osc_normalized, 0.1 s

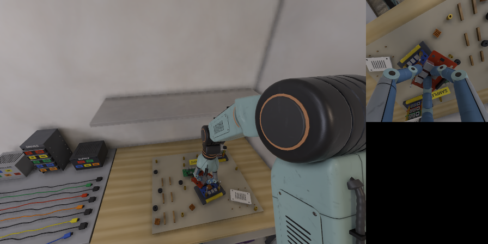R 429 31 150, -3 5 -100, 82 57 0, 15, tips 0 -19 146, 11 8 144, -12 8 144. Base. Camera 56 195 734, 81 -14 -56, -17 -99 0

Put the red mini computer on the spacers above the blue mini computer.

[-0.008, -0.086, -0.005, -0.031, 0.004, -0.163, 0.99, 0.000, 0.000, 0.000, 0.000, 0.000, 0.000, 0.000, 0.000, 0.000, 0.000, 0.000, 0.000]
